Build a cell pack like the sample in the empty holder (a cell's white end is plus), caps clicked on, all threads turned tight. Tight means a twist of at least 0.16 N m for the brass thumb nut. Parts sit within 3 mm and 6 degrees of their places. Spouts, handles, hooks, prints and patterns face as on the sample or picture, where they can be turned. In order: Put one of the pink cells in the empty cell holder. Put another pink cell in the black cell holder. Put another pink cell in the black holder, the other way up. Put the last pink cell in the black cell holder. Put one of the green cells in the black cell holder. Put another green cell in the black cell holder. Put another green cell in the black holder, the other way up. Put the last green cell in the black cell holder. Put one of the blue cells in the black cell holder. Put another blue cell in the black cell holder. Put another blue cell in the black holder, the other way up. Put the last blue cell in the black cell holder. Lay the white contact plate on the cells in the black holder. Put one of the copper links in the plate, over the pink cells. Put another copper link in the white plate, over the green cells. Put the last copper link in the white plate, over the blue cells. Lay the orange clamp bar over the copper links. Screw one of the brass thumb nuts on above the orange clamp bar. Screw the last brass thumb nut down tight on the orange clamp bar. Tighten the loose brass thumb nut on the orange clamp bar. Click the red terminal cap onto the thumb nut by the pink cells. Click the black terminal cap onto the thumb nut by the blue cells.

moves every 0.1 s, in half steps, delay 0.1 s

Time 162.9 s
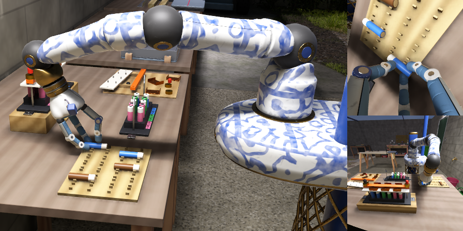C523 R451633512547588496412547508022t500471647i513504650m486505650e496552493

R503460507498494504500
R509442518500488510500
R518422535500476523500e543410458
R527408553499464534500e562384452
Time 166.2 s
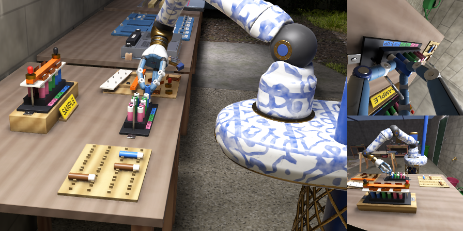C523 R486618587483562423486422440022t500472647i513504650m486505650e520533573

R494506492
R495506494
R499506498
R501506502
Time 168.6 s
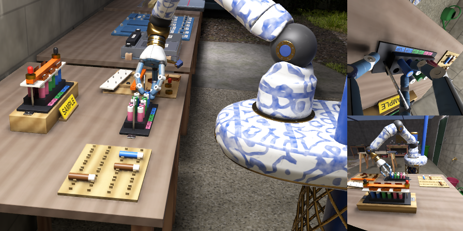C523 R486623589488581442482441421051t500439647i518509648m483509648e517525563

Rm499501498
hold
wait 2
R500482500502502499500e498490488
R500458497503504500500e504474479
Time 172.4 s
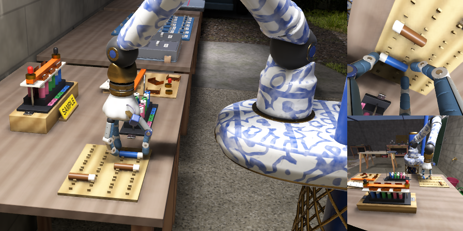C523 R473631502500600500400500509053t500438647i518510647m482510647e525512476

R474498503499500498500
R498496501499500486500t500499500
R522494498497500471500
R519498498497500464500t500501500
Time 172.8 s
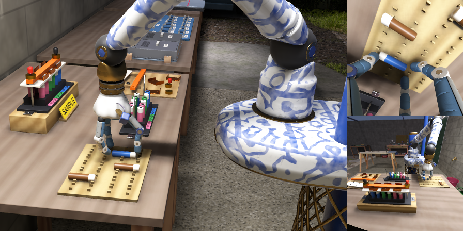C523 R470631502508600499401508509053t500438647i518510647m482510647e521515477

R503506500497500464500t500501500
R494510502497500464500
R496512501497500464500
R497510500498500468500e457560514
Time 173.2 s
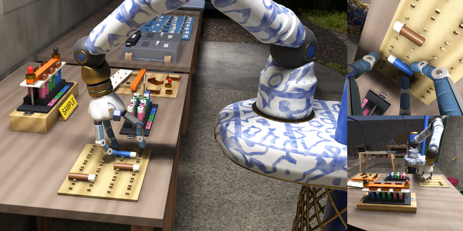C523 R472631502531595497405531508053t500438646i518510647m482510647e514523479

R497508500497500477500
R500506500498500488500
hold
hold
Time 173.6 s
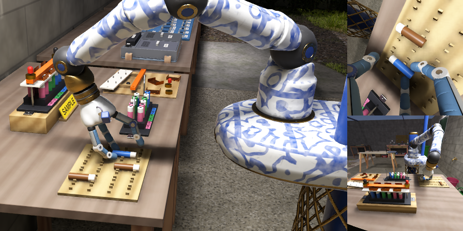C523 R472633502547588496412547508053t500438647i518510647m482510647e507533481

hold
Rt500526500i491495500m509495501
Rt500527501
Rt500526499i491495499m510495499
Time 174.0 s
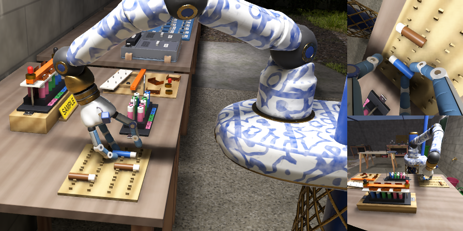C523 R472633502547588496412547508034t500458647i514507648m485508649e507533481

Rt500513499i488494497m512494497
Ri486496496m514495496
Rt500503500i485497496
Ri486499495m514498495
Ri486499495
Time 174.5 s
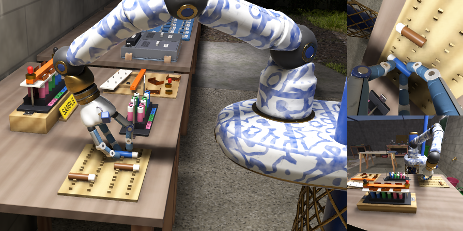C523 R472633502547588496412547508022t500472647i513504650m486505650e507533481

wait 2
R502492499
R501478502
R502458509501498504500
R504440520500494510500
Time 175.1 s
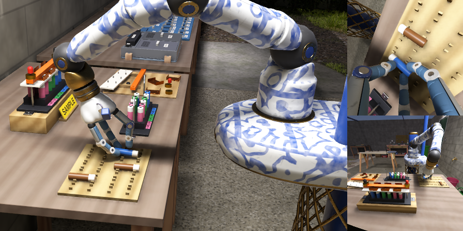C523 R472628502545589497411546507022t500472647i513504650m486505650e509529481

R505422545500488523500
R509414565501480536500e567400513
R513408580500476541500e583390526
R512408585497474544500e591392545
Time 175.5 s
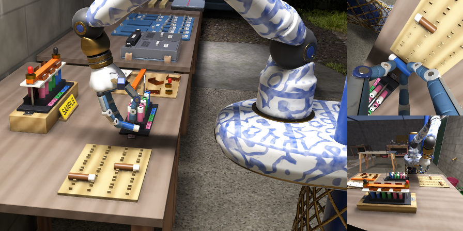C523 R473611515523597501403523495022t500472647i513504650m486505650e522508485

R513412592495474545500
R514420597495474545500
R515444604493474545500
R517468613490474544500
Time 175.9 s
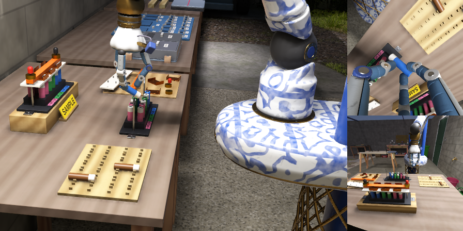C523 R474596533492600498403492478022t500472647i513504650m486505650e537493497

R518494617487474541500e525478591
R519514619486474540500e489500581
R516526618485476538500e458520588
R516530618483476539500e440538600
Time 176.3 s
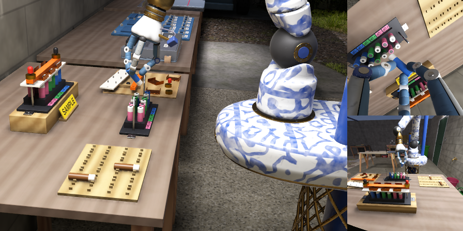C523 R477596560461590481418456463022t500472647i513504650m486505650e541488522

R518534617480474539500
R517536613479474538500
R510542592479478535500
R509548568481482528500
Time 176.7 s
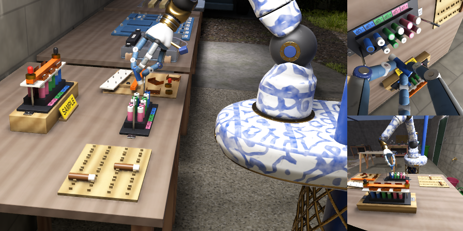C523 R479601581444574462438433459022t500472647i513504650m486505650e530498542

R503546536487488519500
R500538510493494511500
R500522500
hold
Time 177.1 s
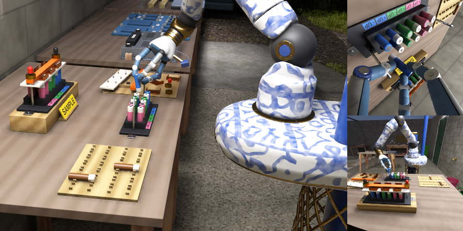C523 R479610588439563452451422461022t500472647i513504650m486505650e525513561

R500500500500500500500
hold
R502502499
R503514495500508500500e493502495
R507528492501516502500
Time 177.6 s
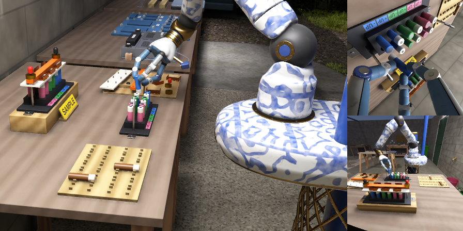C523 R480611587438563453450422462022t500472647i513504650m486505650e525513561

R505532493501516502500
R503528497500510500500
R500520500
R500514500
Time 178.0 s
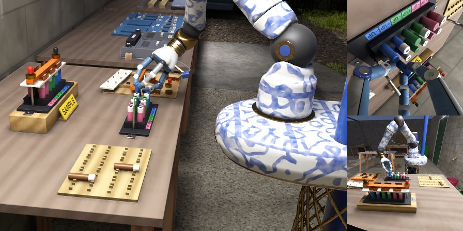C523 R480618587434563458448422466022t500472647i513504650m486505650e524515561

R497508500
R492506499
R489506499
R492506499
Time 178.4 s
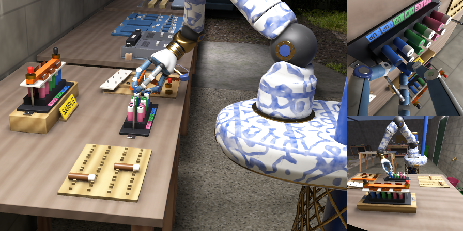C523 R479619587434563458448422466022t500472647i513504650m486505650e523516562

R497506500
R501504502
hold
R502500499
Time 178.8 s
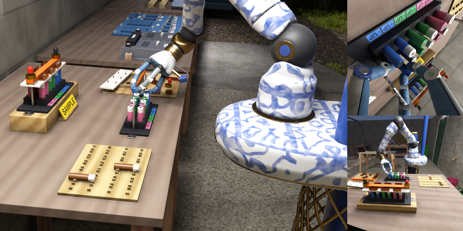C523 R478620587434563458447422466022t500472647i513504650m486505650e522517562

hold
hold
R505500503507500492500
R512500506513500481500
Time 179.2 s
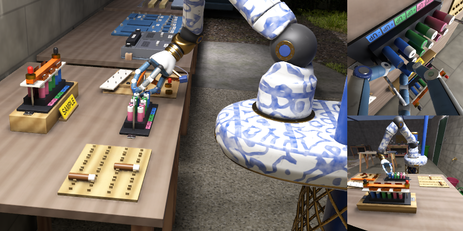C523 R479620587435565460446424464022t500472647i513504650m486505650e522516561

R509502505517500476500
R504506502515500475500
R500508500515500475500
R497506500515502477500
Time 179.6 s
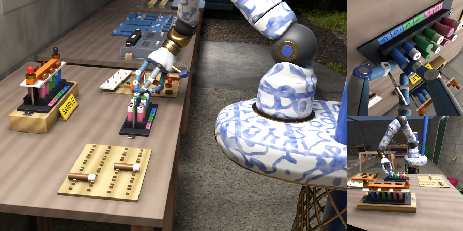C523 R480622587447578466435437457022t500472647i512505650m486505650e521513555

R498502501510502487500
R500500500503500495500
hold
hold
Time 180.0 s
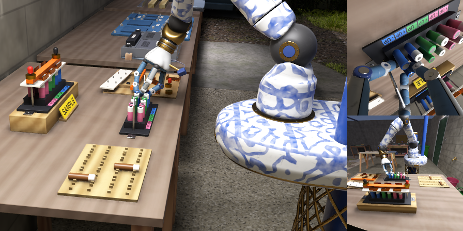C523 R480623587454584471430445454021t500472647i512505650m486505650e519512550

Rt500487500i504503500m498501500
Rt500473501i507504500m496502500
Rt500472500i509506500m495503500
Rt500480499i506504501m497502500
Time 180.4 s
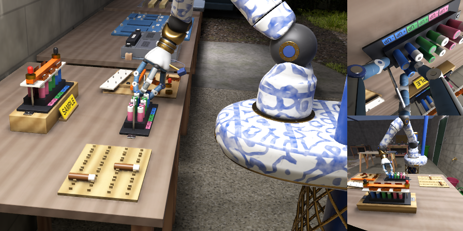C523 R480623587454584471430445454044t500448648i518508650m483507650e519512550

Ri501501499m499502499
Ri498500498m500502498
Rm500502498
Ri499501498m500502498
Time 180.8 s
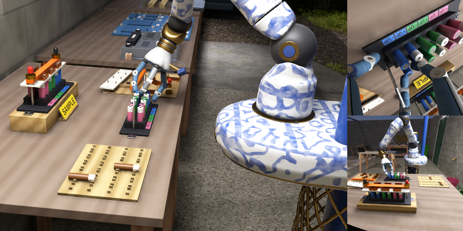C523 R480623587454584471430445454051t500439646i518509649m483509649e519512550

hold
Rm499501499
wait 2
R500482500t500520500i516509500m485509500
R497462500502502499500t500515500i523513500m478513500e508478478
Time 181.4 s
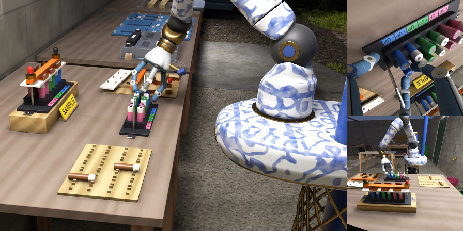C523 R480622587454584471430445454053t500440647i518510647m481511647e519512550

R495438497503510495500t500504500i524514500m476514500e516462456
R488420494507520489500t500493500i518510499m482510499e524450437
R470420488509528482500i510506499
R445432480510534477500
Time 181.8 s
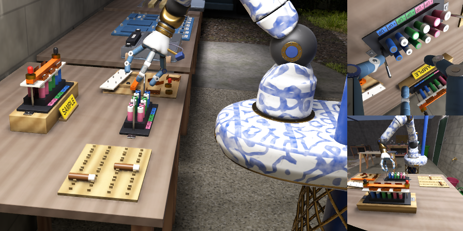C523 R478606587458589481420453462089t500447647i545526647m455526647e523502537

R416458473510538474500m498501500
R397480468509540472500
R393500466507540474500e433558431
R402514469505540475500e429576444
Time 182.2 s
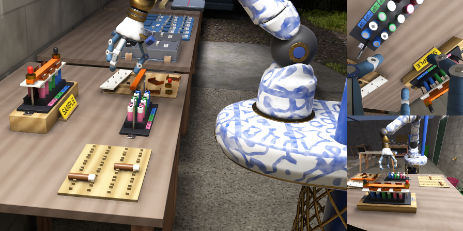C523 R461601581472596494406471482093t500446647i547527647m453527646e518503524

R427536474502536477500
R452554485501532479500
R471566493499530483500
R483572495497528484500
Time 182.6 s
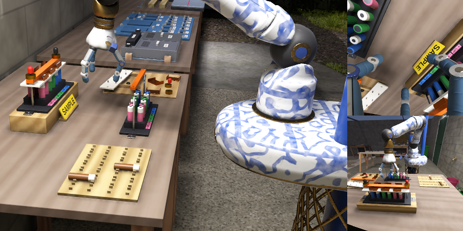C523 R447612577491600501401491509093t500446647i547527647m453527647e502524517

R490562498497522487500
R494546499498516488500
R497526500
hold
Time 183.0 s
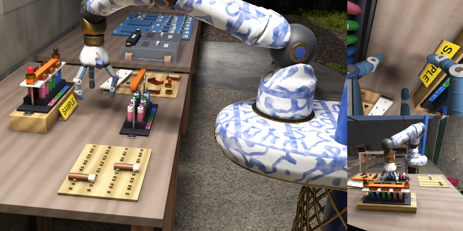C523 R446622576500600500402500521093t500446647i547527647m453527647e498533519

R500498500498502501500
hold
R500500500500500500500
hold
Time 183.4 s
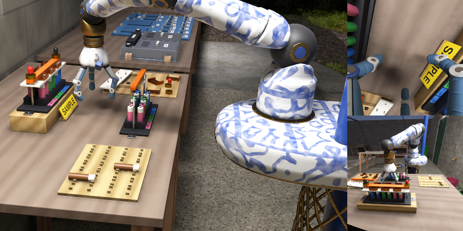C523 R446623576500600500403500522093t500446647i547527647m453527647e498534519

B500495500
B500487500
B500477500
B501467500
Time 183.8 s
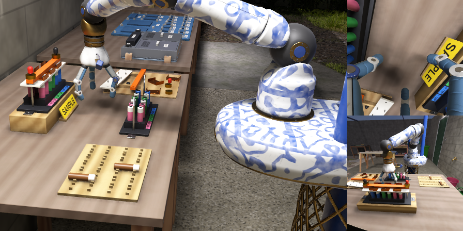C523 R446623581500600500402500522093t500446647i547527647m453527647e498534524

B501459500
B501453500
R501498502 B500448500
B500445500
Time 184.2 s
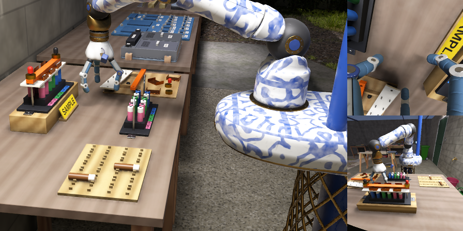C523 R448623601500600500402500522093t500446647i547527647m453527647e500534544

B501442500
B501442500
B501444500
B501448500
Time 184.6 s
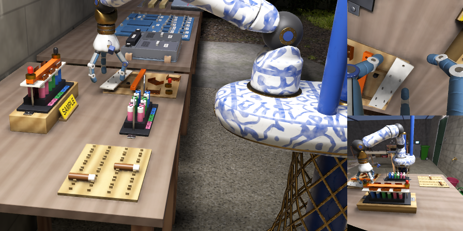C523 R450623626500600500402500522093t500446647i547527647m453527647e502534569

B501453500
B500458500
B500465500
B500473500
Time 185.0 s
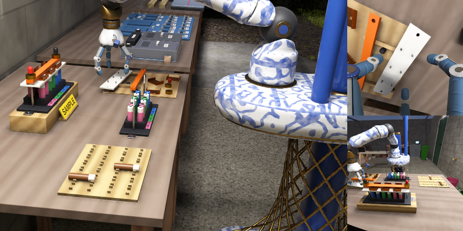C523 R452623644500600500402500522093t500446647i547527647m453527647e504534587

B501483500
hold
hold
hold
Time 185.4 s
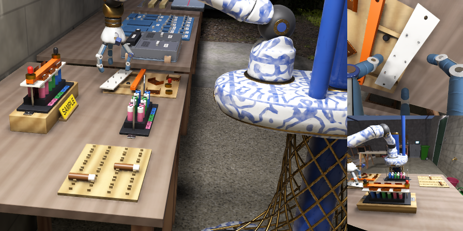C523 R452623648500600500402500522093t500446647i547527647m453527647e504534591

hold
hold
Re503492507
Re512474524
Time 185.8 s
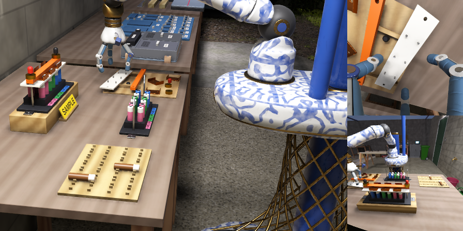C523 R452623648500600500402500522093t500446647i547527647m453527647e504533592

R501502502e519464539
Re522462546
Re522468546
R500500497e522472546
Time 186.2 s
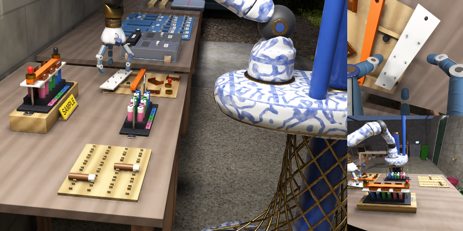C523 R452623649500600500402500522093t500446647i547527647m453527647e508526601

Re521478548
R500500500e522482549
Re520486550
R500500500e518490545
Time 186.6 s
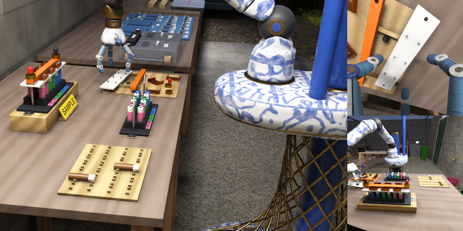C523 R452623648500600501402500522093t500446647i547527647m453527647e513521611

hold
hold
hold
hold
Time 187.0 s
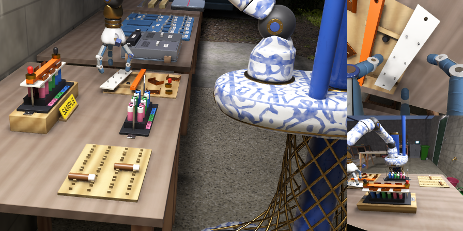C523 R452623648500600500402500522093t500446647i547527647m453527647e514521614

R500502500
R500520500
R500538503498502501500
R500540503
R498530501500502500500
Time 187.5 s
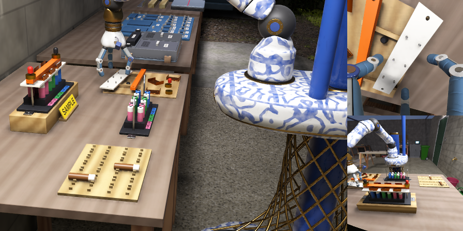C523 R452628649500600500403500523093t500446647i547527647m453527647e513524615

R502522499
R500516500
R500510500
hold
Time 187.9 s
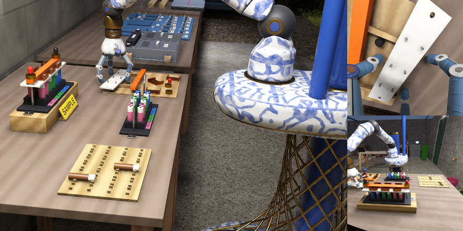C523 R452633649500600500403500523093t500446647i547527647m453527647e511527615

hold
hold
Rt500514500i491495500m509495500
Rt500513500
Rt500512500m508495500
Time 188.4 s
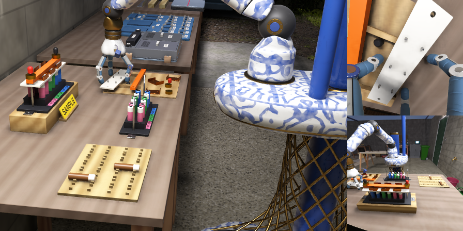C523 R452633649500600500403500523088t500449647i545526647m454526647e511526615

Rt500511500i496498500m504498500
Rt500510500i495497500m505497500
Rt500511500i494495500m506495500
Rt500511499i493492499m507492499
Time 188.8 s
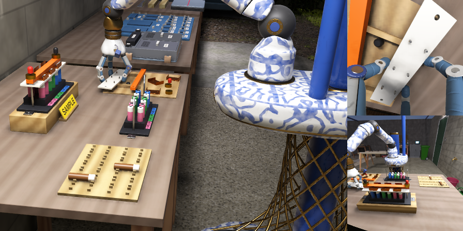C523 R452633649500600500403500523072t500460648i539525647m461525647e511526615

Ri493489499m508490499
Ri493488498m507489498
Ri494487498m506488498
hold
hold
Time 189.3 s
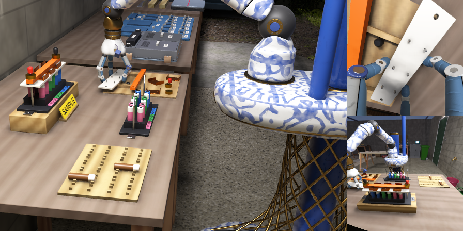C523 R452633649500600500403500523070t500459649i539522647m462522647e511526615

R500488500
R502472499
R504450489
R508430475500498500500
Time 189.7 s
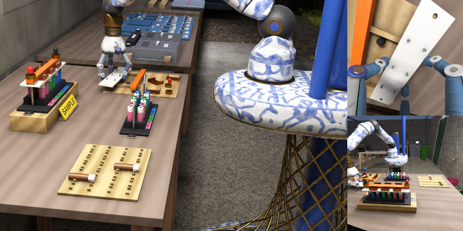C523 R452629648500600500403500523070t500458649i539521647m462522647e512525615

R514414457500496500500
R519406444500496500500
R523410430499496498500
R526424417499496498500
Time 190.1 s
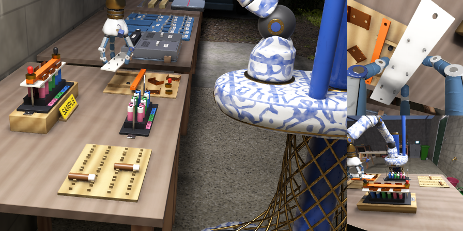C523 R456609636500600500402500520070t500458649i539521647m462522647e522508606

R530450401499494498500
R537474387499494498500
R540490378499494498500
R540496372499494498500
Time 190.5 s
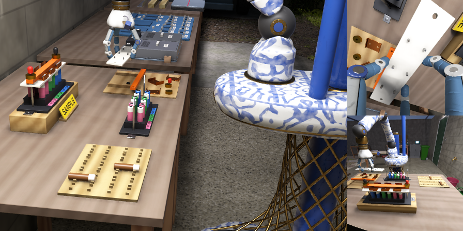C523 R464601613500600500401500516070t500458649i539521647m462522647e531498595

R542498374499494498500
R542500374
R540502378499496498500
R535504384498494501500
